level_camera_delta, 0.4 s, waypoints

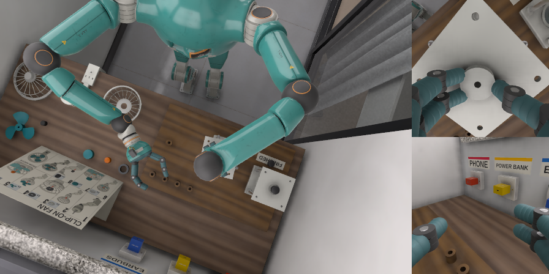R -182 911 -85, 50 7 -86, -86 -1 -51, 69, tips 0 -44 145, 12 43 147, -12 43 146. L 42 845 -11, 15 99 6, 45 -1 -89, 24, tips 0 20 145, 12 -23 147, -12 -20 146. Base. Camera 1086, 0 100 7, 100 0 0

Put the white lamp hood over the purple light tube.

R500500500500500500501t500501500i500501500m500501500 L502499497500499499486t500468482i500530487m500524489 B500500500
